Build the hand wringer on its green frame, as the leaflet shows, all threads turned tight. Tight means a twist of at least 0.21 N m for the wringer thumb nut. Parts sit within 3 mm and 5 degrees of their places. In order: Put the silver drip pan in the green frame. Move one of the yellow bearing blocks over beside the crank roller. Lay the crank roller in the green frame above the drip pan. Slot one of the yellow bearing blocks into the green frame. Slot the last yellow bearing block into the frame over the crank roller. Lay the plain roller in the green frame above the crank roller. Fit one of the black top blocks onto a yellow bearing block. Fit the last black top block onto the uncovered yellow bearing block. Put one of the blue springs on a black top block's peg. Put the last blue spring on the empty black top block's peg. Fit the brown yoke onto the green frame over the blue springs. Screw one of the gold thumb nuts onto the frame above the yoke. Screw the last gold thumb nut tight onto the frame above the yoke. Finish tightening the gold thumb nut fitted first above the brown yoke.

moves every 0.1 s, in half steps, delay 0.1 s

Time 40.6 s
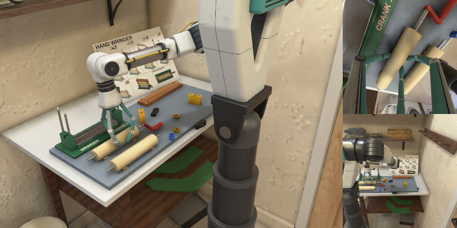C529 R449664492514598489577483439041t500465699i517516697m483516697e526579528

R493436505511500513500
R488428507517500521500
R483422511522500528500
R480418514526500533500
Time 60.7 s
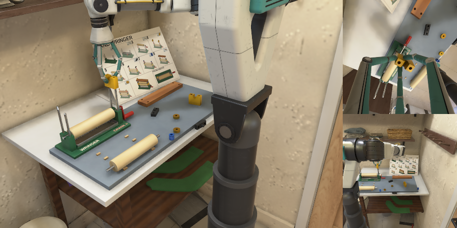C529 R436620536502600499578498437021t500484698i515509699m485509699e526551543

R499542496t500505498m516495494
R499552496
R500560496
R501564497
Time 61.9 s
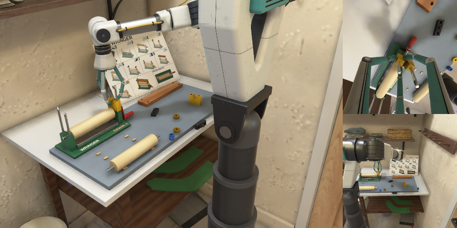C529 R436645535502600499578498437021t500484698i515509699m485509699e526561539

hold
Rt500502500i492498498m508497498
Rt500501500i500500501m501500500
Rt500499500i501500500m499500500
Rt500498500i501501500m499501500
Rt500497500i501501500m499501500
Rt500497500i502502500m498502500
Ri503502500m497502500
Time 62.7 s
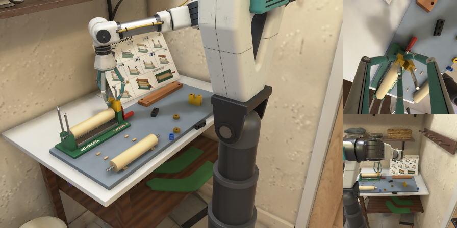C529 R436645536502600499578498437026t500481698i517509699m483510699e526561539

Rt500498500i503502500
Rt500497501i503502500m497501500
Rt500497501
Rt500497501
hold
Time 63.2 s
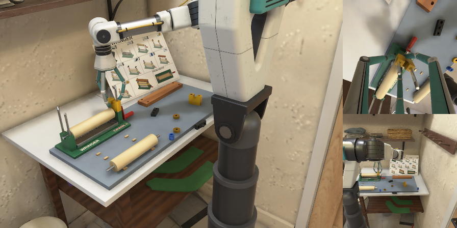C529 R436645536502600499578498437036t500476699i522513699m479513699e526561539

hold
R501480497t500499500
R501460497
R499440498
R500428496
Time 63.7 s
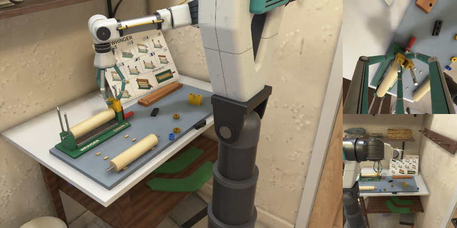C529 R436642536502600499578498437037t500475699i522513699m479513699e526560540

R500422496
R500418496t500498500i502501500m498501500
R504420499
R506426500t500499500
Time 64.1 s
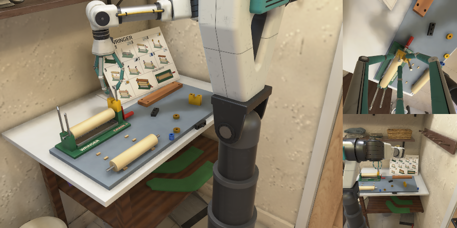C529 R436631536502600499578498437038t500474699i522513699m478513699e526555542

R510440503
R516458502499498498500
R524472508
R535480514500496500500
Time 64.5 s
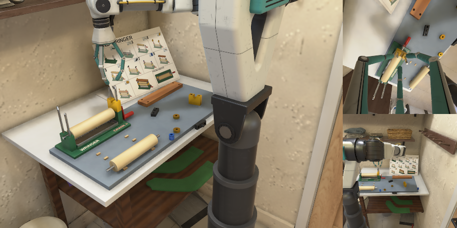C529 R437620536502600499578498438041t500473699i523514699m477514699e528551544

R538486515
R540494515500496500500
R550506519500496500500
R567516530500494500500
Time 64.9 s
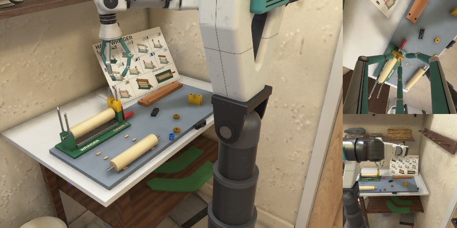C529 R443618539502600499579498439041t500473699i523514699m477514699e533550547

R590530540500492500500e592502527
R607538549500492500500
R616546552500490500500
R617548554501490502500
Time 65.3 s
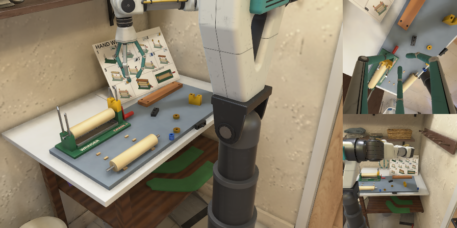C529 R456623546502600499582498442041t500473699i523514699m477514699e547551551

R616550552501490502500
R616550552501490502500
R618550551500490500500
R619550553500490500500
